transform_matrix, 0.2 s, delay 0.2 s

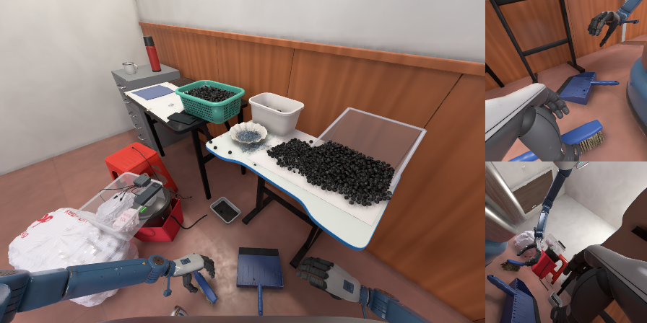R 432 -289 229, 44 62 -65, 16 66 74, 79, tips 21 16 177, 30 117 178, 6 117 178, -18 118 173, -39 121 155. L 457 195 107, -21 -29 -93, -66 74 -8, 75, tips 21 -18 177, 30 -114 178, 6 -115 178, -18 -115 173, -39 -117 155. Head 0 40. Camera 139 0 1160, 76 0 -65, 0 -100 0
right matrix: -0.881 0.165 0.443 0.432 0.434 0.656 0.618 -0.289 -0.189 0.737 -0.649 0.229; gripper: 0.079; thumb: 0.021 0.016 0.177; index: 0.030 0.117 0.178; middle: 0.006 0.117 0.178; ring: -0.018 0.118 0.173; little: -0.039 0.121 0.155
left matrix: -0.719 -0.664 -0.207 0.457 -0.604 0.743 -0.288 0.195 0.345 -0.082 -0.935 0.107; gripper: 0.075; thumb: 0.021 -0.018 0.177; index: 0.030 -0.114 0.178; middle: 0.006 -0.115 0.178; ring: -0.018 -0.115 0.173; little: -0.039 -0.117 0.155
head: 0.000 0.699

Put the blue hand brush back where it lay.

right matrix: -0.881 0.165 0.443 0.432 0.434 0.655 0.618 -0.289 -0.189 0.737 -0.649 0.229; gripper: 0.080
left matrix: -0.736 -0.676 0.043 0.472 -0.659 0.701 -0.272 0.205 0.154 -0.229 -0.961 0.181; gripper: 0.100; thumb: 0.021 -0.006 0.177; index: 0.030 -0.127 0.178; middle: 0.006 -0.127 0.178; ring: -0.018 -0.128 0.173; little: -0.039 -0.130 0.154
